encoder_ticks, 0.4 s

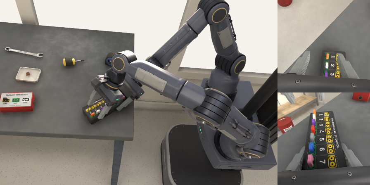R joints -30 40 -16 105 139 21 21, 595 28 18, 70 54 -47, 61 -79 0, 70. L joints -15 49 17 56 120 -77 74, 659 117 94, 40 31 -86, 61 -79 0, 60. Torso joints 371. Camera 599 616 914, -10 -58 -81, -99 0 12
1706,2501,1863,3243,3629,2283,2288,70,1874,2602,2243,2690,3418,1167,2892,60,371

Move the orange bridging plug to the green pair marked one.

1722,2509,1872,3219,3615,2270,2302,60,1887,2488,2260,2785,3439,1141,2886,60,371
